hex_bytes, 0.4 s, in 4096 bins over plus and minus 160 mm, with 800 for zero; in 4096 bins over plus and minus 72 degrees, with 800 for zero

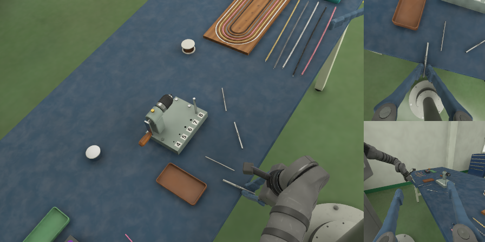R 388 687 677, -81 7 -58, -58 -9 81, 124. L 81 910 336, -41 88 23, 49 0 87, 5. Camera 918, -10 83 54, 99 12 0

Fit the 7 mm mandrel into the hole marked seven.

800800800800800800000AC591F6D27CD87655EFFF
